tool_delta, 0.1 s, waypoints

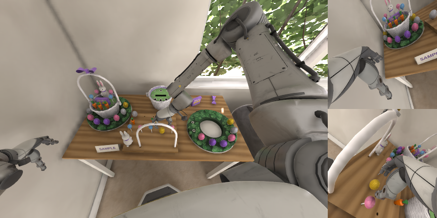R -5 603 385, 0 100 -1, -100 0 -6, 59, tips 12 13 134, 26 88 136, 7 89 135, -11 44 71. L -541 539 185, 0 100 0, 30 0 -96, 104, tips 9 10 133, 25 -112 135, 6 -113 135, -11 -113 131. Base. Head -17 49. Camera 723, 0 75 66, 100 0 0

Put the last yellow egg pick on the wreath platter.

R497507516500499493501t500500500i500500500m500500501r500500499 L501501499500500500500 B500500500 E501500
